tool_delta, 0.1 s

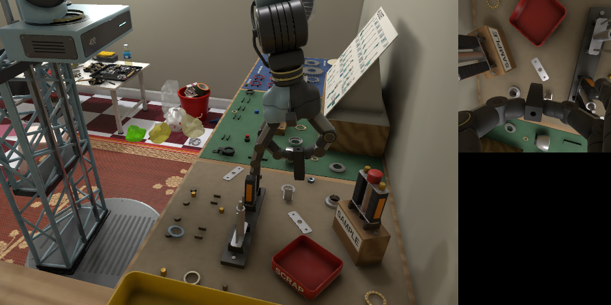R 153 413 628, 21 98 -4, -96 22 19, 18, tips 0 -23 157, 30 95 176, 0 18 160, -30 95 176. Base. Camera 1359, 0 54 84, 100 0 0

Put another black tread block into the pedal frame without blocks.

R533554475499501504485t500504499i500499500m500492496r500501500
